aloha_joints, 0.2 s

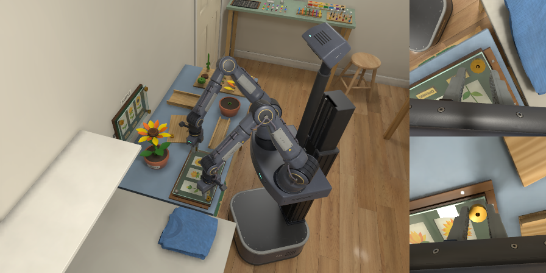R joints 15 42 20 102 -47 48 76, 473 -204 53, 0 0 -100, -64 -77 0, 26. L joints -49 56 -56 100 32 49 101, 474 128 90, 0 0 -100, 90 44 0, 36. Torso joints 499. Base. Camera 697 913 1335, -17 -67 -72, -98 22 2
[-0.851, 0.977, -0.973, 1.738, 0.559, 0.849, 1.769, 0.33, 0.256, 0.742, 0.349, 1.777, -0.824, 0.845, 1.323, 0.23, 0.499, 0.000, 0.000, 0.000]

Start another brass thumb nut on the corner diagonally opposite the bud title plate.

[-0.850, 0.977, -0.973, 1.738, 0.559, 0.849, 1.769, 0.33, 0.177, 0.725, 0.240, 1.777, -0.740, 0.802, 1.723, 0.00, 0.499, 0.000, 0.000, 0.000]
